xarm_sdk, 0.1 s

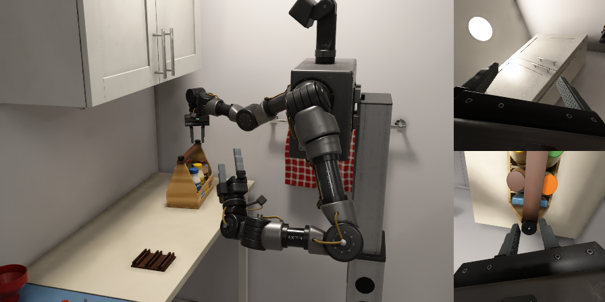R 658 -492 229, 0 0 -100, 92 39 0, 36. L 302 240 378, 26 -59 77, 56 -55 -62, 110. Base. Camera -85 1626 824, 26 -92 -28, -96 -27 -1
right.set_servo_cartesian([658.2, -492.4, 229.4, -179.9, 0.0, 112.8])
right.set_gripper_position(282)
left.set_servo_cartesian([302.5, 239.7, 378.5, -38.8, 10.7, -142.9])
left.set_gripper_position(850)
base.move(0.0, 0.0, 0.0)

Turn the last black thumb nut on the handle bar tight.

right.set_servo_cartesian([658.0, -491.9, 229.1, -180.0, 0.1, 112.7])
right.set_gripper_position(4)
left.set_servo_cartesian([302.3, 239.8, 378.5, -38.8, 10.7, -142.9])
base.move(-0.1, 0.0, 0.0)
